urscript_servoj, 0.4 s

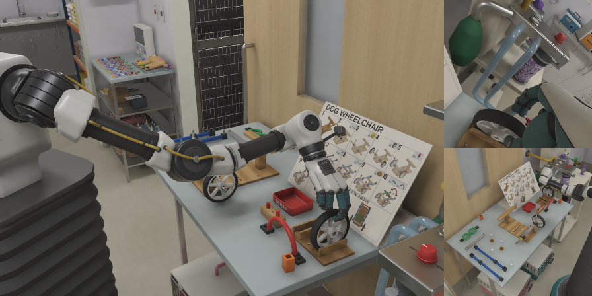R joints 41 37 47 -10 -96 93, 415 -666 129, 0 0 -100, -50 -86 0, 39, tips 15 20 124, 24 73 125, 7 73 125, -10 40 66, -21 39 60. Torso joints 436. Base. Camera -473 -964 734, 74 52 -42, 56 -83 -5
servoj([0.7073, 0.6487, 0.8225, -0.1740, -1.6805, 1.6157])
rq_move(152)
set_thumb([0.015, 0.020, 0.124])
set_index([0.024, 0.073, 0.125])
set_middle([0.007, 0.073, 0.125])
set_ring([-0.010, 0.040, 0.066])
set_little([-0.021, 0.039, 0.060])
set_torso([0.436])
set_base([0.000, 0.000, 0.0000])

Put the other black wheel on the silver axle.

servoj([0.7057, 0.6465, 0.8187, -0.1748, -1.6752, 1.6193])
rq_move(178)
set_thumb([0.015, 0.026, 0.124])
set_index([0.024, 0.068, 0.125])
set_middle([0.007, 0.068, 0.125])
set_base([0.000, 0.000, -0.0002])
